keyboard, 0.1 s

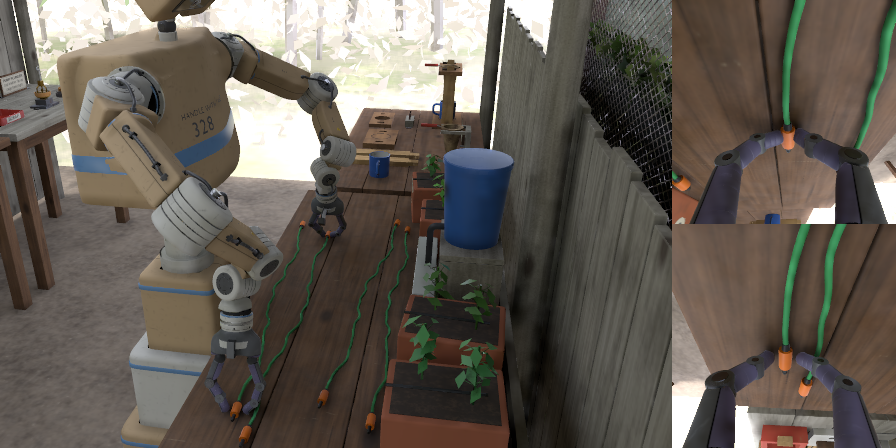R -187 792 930, -3 95 -30, 99 0 -11, 25, tips 0 -19 147, 0 22 147. L -19 797 1677, 5 94 34, -99 -1 16, 8, tips 0 18 142, 0 -7 141. Base. Camera 809, 0 41 91, 100 0 0

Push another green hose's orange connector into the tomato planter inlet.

R> d1 x10 thumb 0 3 -1 index 0 -2 0 L> r1 w1 x8 index 0 1 0
